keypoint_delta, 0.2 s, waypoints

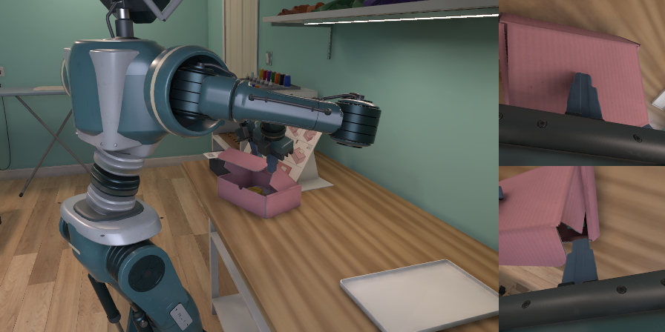R 69 364 1103, 2 91 41, 71 27 -65, 0. L 36 394 1290, 28 91 -31, 61 -42 -68, 0. Base. Camera 530, 0 31 95, 100 -1 0

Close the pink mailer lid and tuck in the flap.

R432491548471491512477498508 L496508497500500501500500502 B500500500
